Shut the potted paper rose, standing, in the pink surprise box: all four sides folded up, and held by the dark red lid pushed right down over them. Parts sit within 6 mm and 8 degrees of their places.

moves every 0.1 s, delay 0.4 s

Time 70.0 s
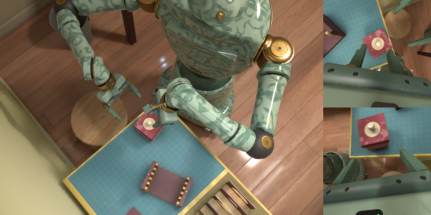C572 R466802349548579461437500422104e410768435 L489784334460591492483501599050e571757304

hold
hold
hold
hold
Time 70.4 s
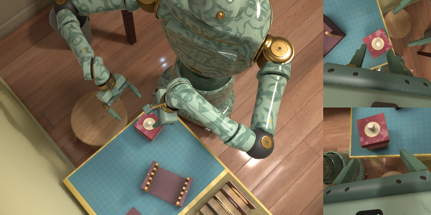C572 R466802349548579461437500422104e410768435 L489784334460591492483501599050e571757304

done
